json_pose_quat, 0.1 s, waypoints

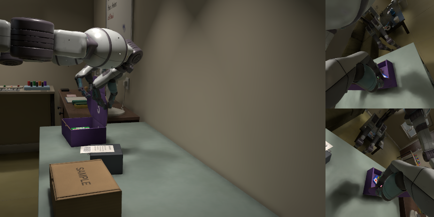R 841 -70 188, 18 23 -96, -91 40 -8, 0, tips 21 47 153, 30 64 154, 5 70 154. L 843 233 191, 17 -23 -96, 93 35 8, 0, tips 22 -47 153, 29 -65 153, 6 -68 155. Base. Camera 434 -1321 416, 47 86 -18, 88 -47 4
{"right": {"position": [0.841, -0.070, 0.188], "rotation": [0.142, -0.547, 0.824, 0.046], "gripper": 0.000, "thumb": [0.021, 0.047, 0.153], "index": [0.030, 0.064, 0.154], "middle": [0.005, 0.070, 0.154]}, "left": {"position": [0.843, 0.233, 0.191], "rotation": [0.137, 0.569, 0.810, -0.047], "gripper": 0.000, "thumb": [0.022, -0.047, 0.153], "index": [0.029, -0.065, 0.153], "middle": [0.006, -0.068, 0.155]}, "base": [0.000, 0.000, 0.000]}

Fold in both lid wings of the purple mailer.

{"right": {"position": [0.831, -0.067, 0.189], "rotation": [0.145, -0.480, 0.864, 0.040], "thumb": [0.023, 0.064, 0.146], "index": [0.029, 0.053, 0.150], "middle": [0.006, 0.066, 0.152]}, "left": {"position": [0.833, 0.230, 0.191], "rotation": [0.142, 0.503, 0.852, -0.040], "thumb": [0.023, -0.063, 0.146], "index": [0.029, -0.056, 0.150], "middle": [0.007, -0.060, 0.151]}}
